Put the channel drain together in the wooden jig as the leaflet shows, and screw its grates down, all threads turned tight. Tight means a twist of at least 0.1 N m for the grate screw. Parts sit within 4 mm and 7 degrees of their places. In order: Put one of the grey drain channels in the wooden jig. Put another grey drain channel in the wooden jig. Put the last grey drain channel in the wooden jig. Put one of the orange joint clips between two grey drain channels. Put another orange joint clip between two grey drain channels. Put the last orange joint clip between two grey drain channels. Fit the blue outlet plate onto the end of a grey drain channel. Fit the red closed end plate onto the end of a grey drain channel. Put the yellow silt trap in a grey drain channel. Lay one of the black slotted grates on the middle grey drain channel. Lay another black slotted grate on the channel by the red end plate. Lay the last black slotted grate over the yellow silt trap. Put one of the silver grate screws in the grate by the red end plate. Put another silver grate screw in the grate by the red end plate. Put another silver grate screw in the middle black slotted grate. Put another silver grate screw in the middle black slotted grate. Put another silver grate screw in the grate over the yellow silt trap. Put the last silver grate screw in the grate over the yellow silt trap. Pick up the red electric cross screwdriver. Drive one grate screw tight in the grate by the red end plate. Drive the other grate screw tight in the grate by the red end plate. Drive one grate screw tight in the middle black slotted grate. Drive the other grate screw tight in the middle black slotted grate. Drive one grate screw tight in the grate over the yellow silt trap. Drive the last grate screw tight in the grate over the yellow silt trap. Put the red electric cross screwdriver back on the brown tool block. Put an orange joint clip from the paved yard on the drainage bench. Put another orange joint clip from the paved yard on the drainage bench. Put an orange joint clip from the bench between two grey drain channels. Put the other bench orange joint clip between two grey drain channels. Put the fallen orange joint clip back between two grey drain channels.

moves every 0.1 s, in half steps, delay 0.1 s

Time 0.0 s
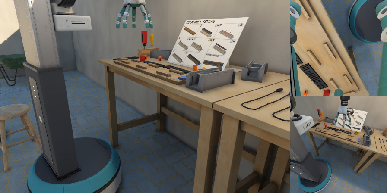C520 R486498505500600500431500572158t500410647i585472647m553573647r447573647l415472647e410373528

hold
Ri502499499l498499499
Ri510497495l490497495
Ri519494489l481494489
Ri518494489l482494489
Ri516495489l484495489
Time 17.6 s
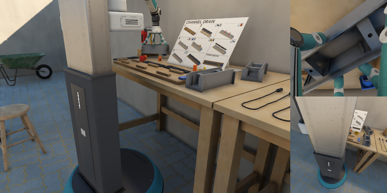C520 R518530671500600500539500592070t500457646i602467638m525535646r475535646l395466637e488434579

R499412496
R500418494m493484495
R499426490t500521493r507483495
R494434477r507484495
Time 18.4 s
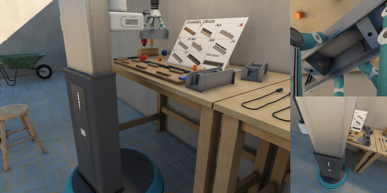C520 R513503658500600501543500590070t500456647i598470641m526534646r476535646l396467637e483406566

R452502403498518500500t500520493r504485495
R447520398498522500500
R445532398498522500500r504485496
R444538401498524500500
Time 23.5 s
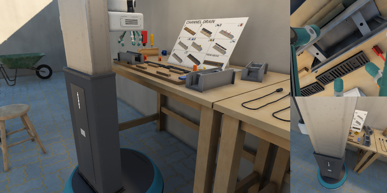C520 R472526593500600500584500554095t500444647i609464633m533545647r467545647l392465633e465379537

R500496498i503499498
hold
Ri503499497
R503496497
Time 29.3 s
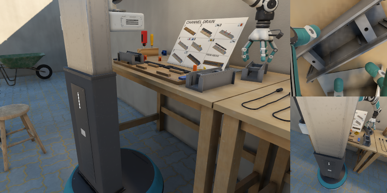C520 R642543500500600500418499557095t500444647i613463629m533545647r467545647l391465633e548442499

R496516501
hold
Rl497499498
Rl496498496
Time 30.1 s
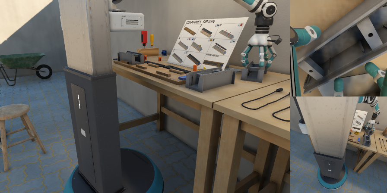C520 R642546500500600500418500557090t500447647i613463629m532543647r469543647l388463630e548443499

Rt500511500m493491500r507490500
Rt500504499i499500501m498497499r502497499
Rt500511497i496502504m495493498r505493498l504501504
Rt500519493i494502505m491487495r510487495l506502505
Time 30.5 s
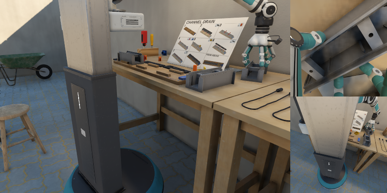C520 R642546500500600500418500557073t500455647i613463629m526536647r474536647l387463629e548443499

Rt500523492i494502505m489484494r512483494l506502505
Ri494502505l506502505
Rt500523492i494502505m489483494r511482494l506502505
hold
Ri494502505l506502505
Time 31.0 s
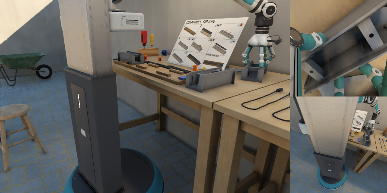C520 R642546500500600500418500557070t500457646i607465634m524535646r476536646l393465634e548443499

hold
R498494500m491483494r510481494
R498490500i493502505l508503506
R498484500
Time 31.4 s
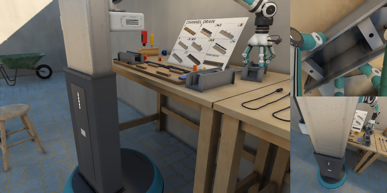C520 R642546500500600500418500557070t500457646i606465635m524535646r476535646l394465635e548443499

R496476499m491483495r509482494
R494462500
R491446496500506500500
R473430490500524500500t500522493m492484495r508482494
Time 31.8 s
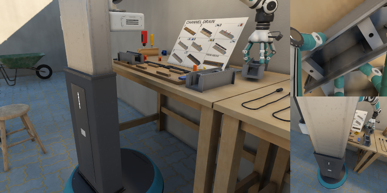C520 R642538500500600500419500559070t500457646i606465635m525535646r476535646l394466636e547437499

R448422484500542500500
R426426484500562500500t500521492r507483494
R410440486500576500500t500520493r507483495
R396454498500582500500m493485496r506484495
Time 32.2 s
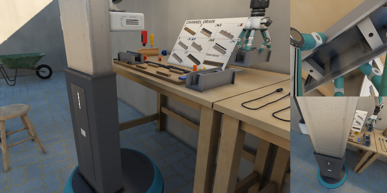C520 R627524497500600500453500588070t500457647i605465636m525535646r475535646l395466636e537412497

R389466510500586502500
R384480523499586502500t500519493m494486496
R385490536499580502500r506484495
R389496549500572502500
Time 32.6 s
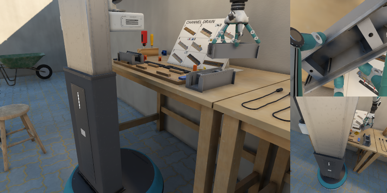C520 R603520502500600500515500599070t500457647i605465636m525535646r475535646l395466636e522394500

R393500556500564502500r505484495
R398502563500554502500
R402504568500544502500
R405508574500534500500
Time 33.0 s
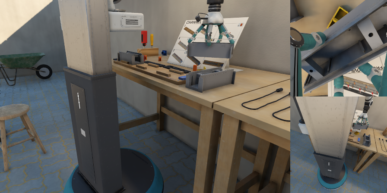C520 R580521516500600500555500584070t500456647i605465636m525535646r475535646l395466636e510385505

R410514577500526500500
R415518580500518502500
R419522580502512501500
R424526575502508501500
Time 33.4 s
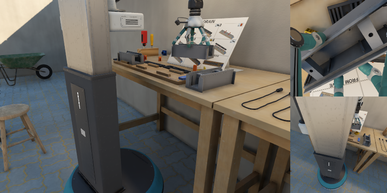C520 R562525534500600500567500574070t500456647i605465636m525535646r475535646l395466636e503382513

R431530569500506502500
R445524553500504502500
R464516536502504500500
R482506517502502500500
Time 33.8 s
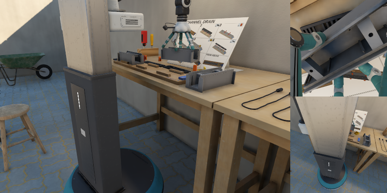C520 R550531546500600500570500571070t500456647i605465636m525535646r475535646l395466636e501382520

R495500503i494502505m495485495r504484495
hold
hold
hold
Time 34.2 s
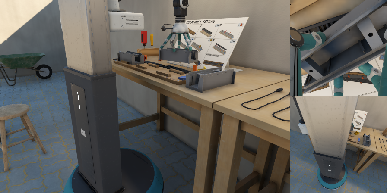C520 R549531547500600500570500571070t500456647i605466636m525534646r475535646l395465636e501383520

hold
R500498498t500521493i495502504r505483495
R501498496
hold
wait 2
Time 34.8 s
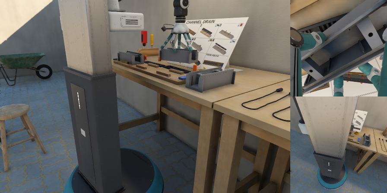C520 R549532547500600500570500571070t500456647i604466637m525534646r475534646l395465636e502383520

B498501500
B490506500
R498496499 B477513500
B465520501
B457524501
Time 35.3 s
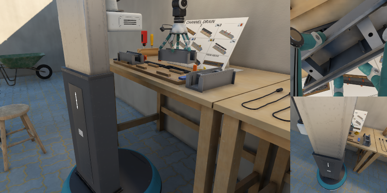C520 R543532545500600500570500571070t500456647i604466637m525534646r475534646l395465636e491382518

B454525501
Rt500520493r504483495 B457524501
B465520501
B476514500
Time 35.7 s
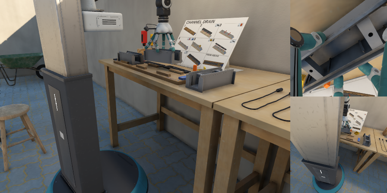C520 R522531540500600500570500572070t500456647i604466637m525534646r475534646l395465636e475383513

B489506500
hold
hold
hold
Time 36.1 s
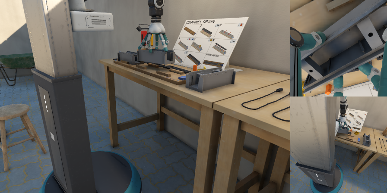C520 R515532538500600500570500572070t500456647i604466637m525534646r475534646l395465636e468383512

hold
hold
hold
hold
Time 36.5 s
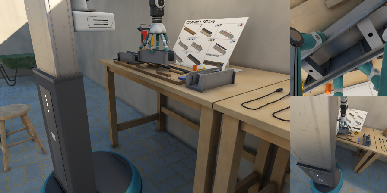C520 R515532539500600500570500572070t500456647i604466637m525534646r475534646l395465636e468383512

Rt500521493m496485496r503483495
hold
hold
R488498501500506500500
R475498506500516500500
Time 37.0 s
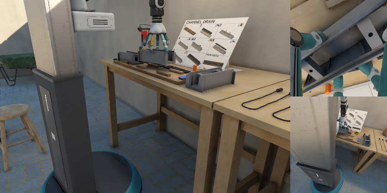C520 R515532539500600500570500571070t500456647i604466637m525534646r474534646l395465636e467383512

R462502514500522500500
R455506518502524500500
R459508517502520500500
R470508512500516500500
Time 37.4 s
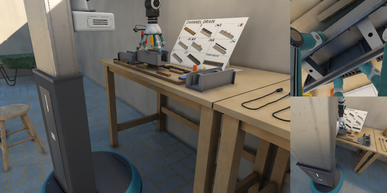C520 R507533542500600500581500559070t500456647i604466637m525534646r474534646l395465636e464382514

R484504504
R496500501500502502500
R500496498
hold
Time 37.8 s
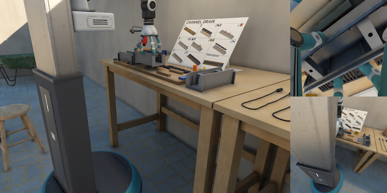C520 R504535544500600500584500554070t500456647i604466637m525534646r474534646l395465636e464382515

R500496498
R497506505
R493516514497500503500
R495518512
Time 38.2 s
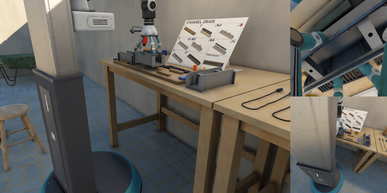C520 R503536545499600500584501554070t500456647i604466637m525534646r474534646l395465636e466384518

R497514503
R498510499
R498508499
R499506502
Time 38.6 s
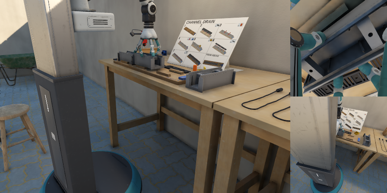C520 R503540546498600498584502554070t500456647i604466637m525534646r474534646l395465636e468386520

R497502503
R496502501m497485496
R498502499
hold
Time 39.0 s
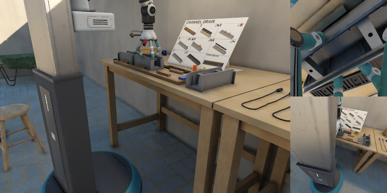C520 R502541547499600499584502554070t500456647i604466637m525534646r474534646l395465636e468387521

R500500498
hold
hold
R500498498t500518494i498501501m496489497r503486496l504502503
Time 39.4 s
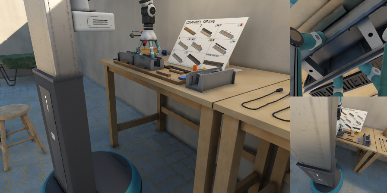C520 R502541547498600499584502554070t500456647i604466637m525534646r474534646l395465636e469387521

Rt500508498m499495499r501494499l502501502
Rt500499500i501500500m501500500r499500500l499500500
R499496496m501500500
R499494496m501500500r499500500
R499492496t500500499m501500500r499500500l501500501
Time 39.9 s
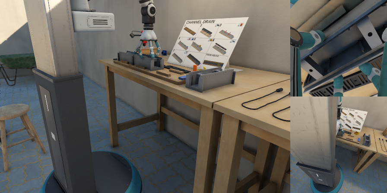C520 R502541547498600499584502554074t500454647i604466637m526535646r473536647l395466636e468386521

R500488498t500498500m502502500r499502500
R500482498t500495500i502499498m504505500r496505500l498499498
R500476498t500491500i505498496m506508500r494508500l495499496
R500470498i507498494m506508500r495508500l494499495
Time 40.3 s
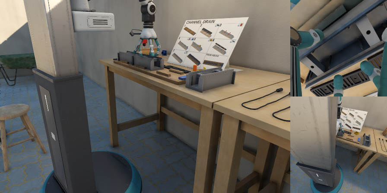C520 R502537547499600499584502554084t500449647i604466637m529540647r470540647l394465635e466384519

R500464498502500500500i507498494l494499495
R500458498i506498494m502503500l496499496
R500462498501500498500i504499496
R500472498i504499496l497499497
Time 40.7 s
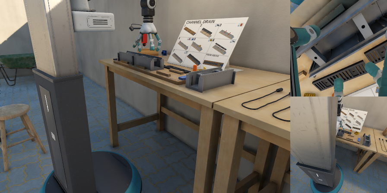C520 R502529547500600500584500554095t500444647i609465633m533545647r467545647l390464632e460380514

R500482498i502499498l497499497
R500488498l497499497
R500494498l496499496
Ri505498495
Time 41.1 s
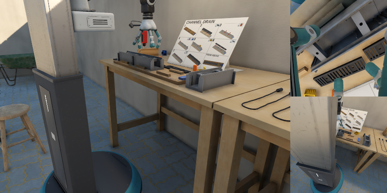C520 R502527547500600500584500554095t500444647i608465633m533545647r467545647l389464631e458379513

Ri506498494
Ri504499496
R503498495502502500500i504499496
R513498480502510500500
R527500462500518500500l497499497
R548502438500528500500
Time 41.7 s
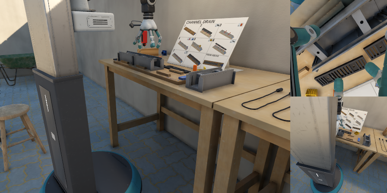C520 R504527544500600500587500550095t500444647i609465633m533545647r467545647l389464631e460379511

R564502420500538500500
R572502409500544500500l498499498
R575504405500546498500
R577504404498546499500
